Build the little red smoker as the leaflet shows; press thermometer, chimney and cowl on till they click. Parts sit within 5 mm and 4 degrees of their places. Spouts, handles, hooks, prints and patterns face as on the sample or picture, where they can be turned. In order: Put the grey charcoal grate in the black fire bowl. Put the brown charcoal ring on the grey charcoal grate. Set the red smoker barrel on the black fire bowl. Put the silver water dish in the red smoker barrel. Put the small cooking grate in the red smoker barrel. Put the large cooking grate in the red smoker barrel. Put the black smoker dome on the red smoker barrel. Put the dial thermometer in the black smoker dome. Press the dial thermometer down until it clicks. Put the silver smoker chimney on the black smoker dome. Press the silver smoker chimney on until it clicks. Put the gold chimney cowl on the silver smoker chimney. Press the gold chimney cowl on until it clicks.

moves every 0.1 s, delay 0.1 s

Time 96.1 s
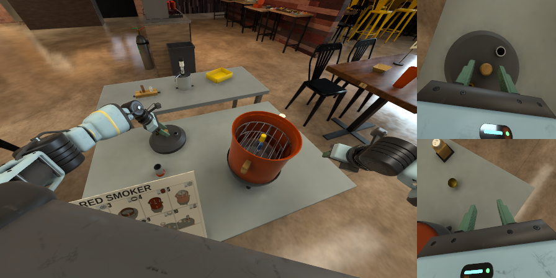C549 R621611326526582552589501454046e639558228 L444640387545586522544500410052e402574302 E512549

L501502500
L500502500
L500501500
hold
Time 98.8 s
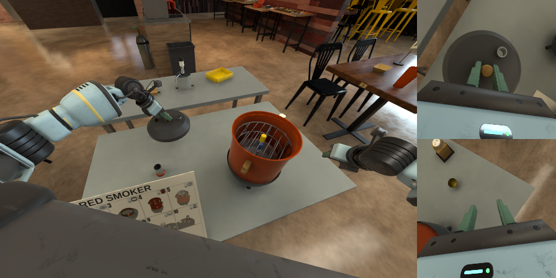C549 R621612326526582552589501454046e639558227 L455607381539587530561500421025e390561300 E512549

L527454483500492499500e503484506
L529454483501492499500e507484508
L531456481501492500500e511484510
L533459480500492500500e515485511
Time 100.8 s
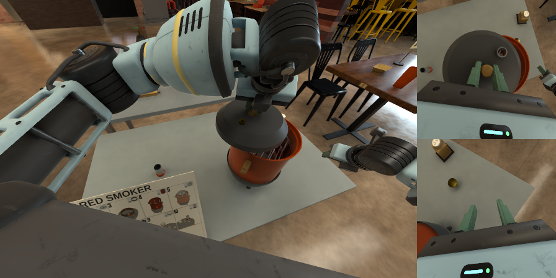C549 R621611326526582551589501454046e639558228 L536561331511587549597501477025e455530314 E512549

L524507483500495499500e528497490
L515506488500497500500e518493492
L508501494501498500500e508491495
L503498497e504491497
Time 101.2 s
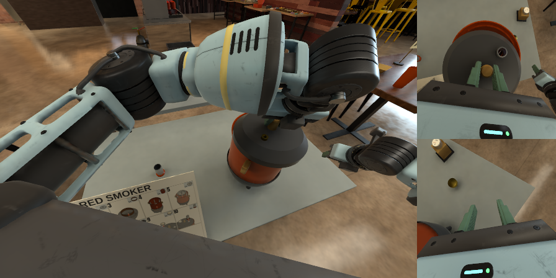C549 R621612326526582551589501454046e639558228 L547566324507587549599500485025e468530310 E512549

Le501496499
L500496498
hold
hold
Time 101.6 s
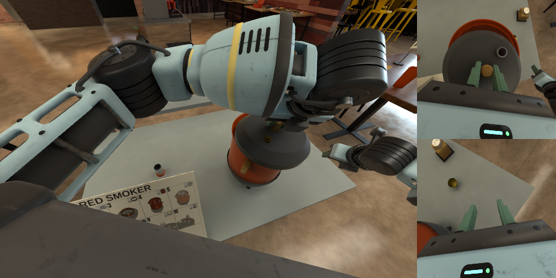C549 R621612326526582551589501454046e639558228 L548567323506587550599500486025e469528309 E512549

L499496499500499500500
hold
hold
hold
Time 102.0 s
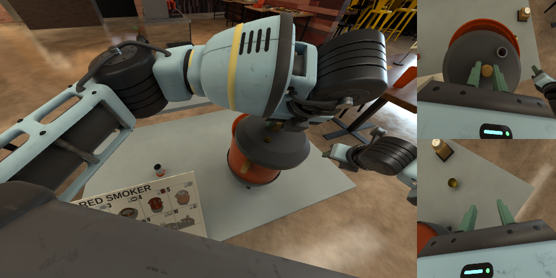C549 R621612326526582551589501454046e639558228 L548567323506587549599501487025e469528309 E512549

hold
hold
hold
L499495498
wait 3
L501498508
L502500516
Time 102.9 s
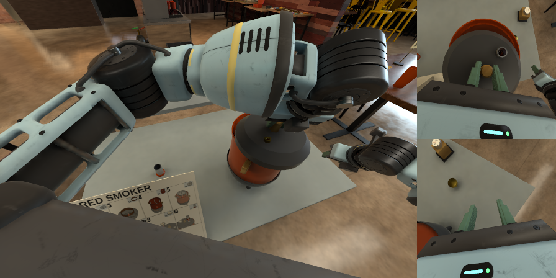C549 R621612326526582551589501454046e639558228 L548567323506587549599501487025e469528309 E512549

L501501521
L501501520501499499500
L501502515
L501503508
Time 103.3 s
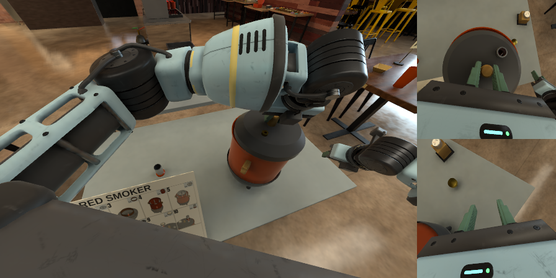C549 R621612326526582551589501454046e639558228 L549568332506587550599500488025e469530309 E512549

L501504503500500500500
L500505500
L500504498
L500501498
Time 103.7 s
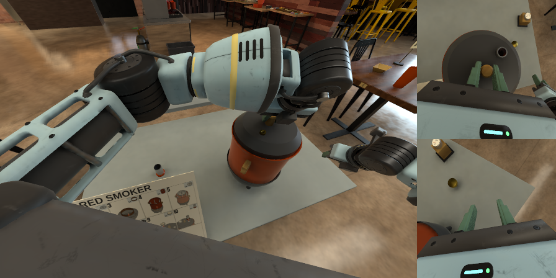C549 R621612326526582551589501454046e639558228 L549572334506587550599500488025e469532310 E512549

hold
hold
hold
L500503499499500500527
hold
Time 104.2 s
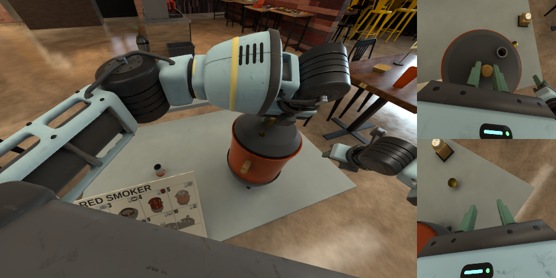C549 R621612326526582551589501454046e639558228 L549572334506586550599500488025e469532310 E512549

hold
hold
hold
hold
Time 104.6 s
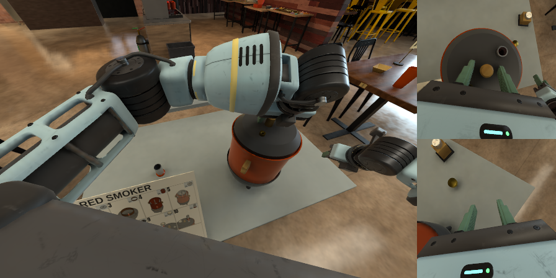C549 R621612326526582551589501454046e639558228 L549573334506587550599500488052e469532310 E512549

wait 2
L500494500
L500485501
L499475501
L496468501500501500500
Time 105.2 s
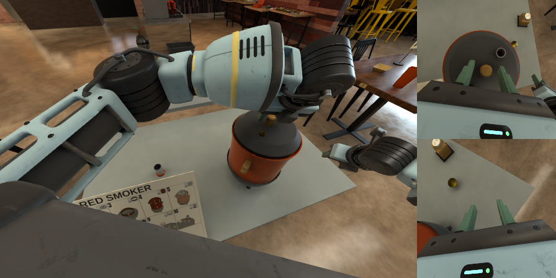C549 R621612326526582551589501454046e639558228 L549569335506587550599500488052e469531310 E512549

L489468501501502500500
L481471501501504500500
L470479501501505500500
L459489503502506499500
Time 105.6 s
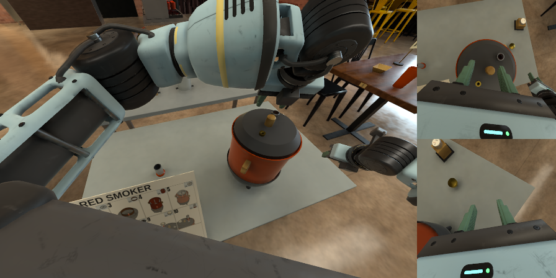C549 R621612326526582551589501454046e639558228 L543556335508586550599500484052e465524310 E512549

L454503503502507499500
L455516502501507500500e448508509
L459526502501507500500e452513506
L462531502501506500500e453520504
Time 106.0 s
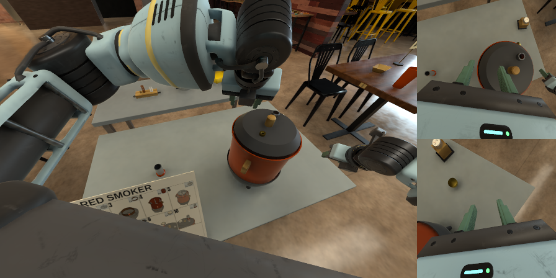C549 R621612327526582552589501454046e639558228 L524559336514584552596500474052e444526315 E512549

L463536502501506500500
L465535502502506500500
L466537501501506500500
L466537501501507499500
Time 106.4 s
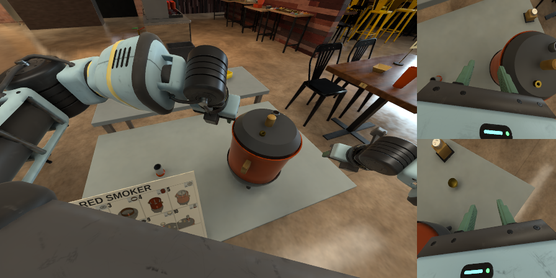C549 R621611326526582552589501454046e639558228 L509574337519583552594500465052e424535316 E512549

L467535502501506499500
L469531502501505500500
L474524501501505500500e469510487
L481516501501504500500
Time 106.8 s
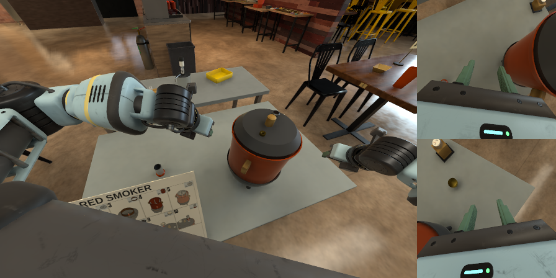C549 R621611326526582551589501454046e639558228 L495588337525582551590500457052e406545311 E512549

L488509500
L495504500
L499500500500500500500
hold
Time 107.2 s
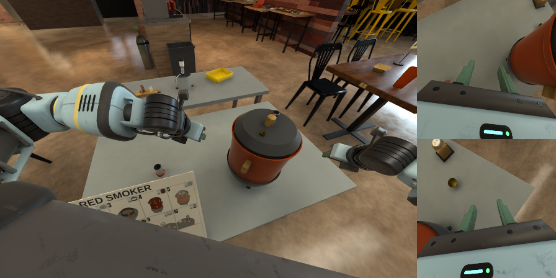C549 R621611326526582551589501454046e639558228 L490592337526582551589500454052e399546308 E512549

hold
B502499503
B506494511
B512488523
B518482535
